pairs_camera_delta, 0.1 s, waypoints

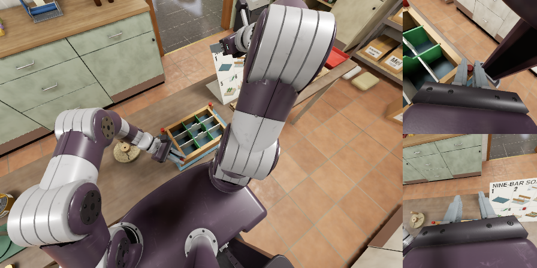R 63 -328 605, -52 -30 80, 78 -55 30, 40. L -87 113 720, 78 47 40, -28 85 -45, 17. Base. Camera 775, 0 -47 -88

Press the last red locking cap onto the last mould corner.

R: position x=+0 y=+0 z=+0 rotation rx=+0.0 ry=+0.1 rz=+0.0 | L: position x=+0 y=+1 z=-1 rotation rx=-0.2 ry=-0.1 rz=+0.0 grip=-16 | base forward=+0 left=+0 turn_left=+0.0
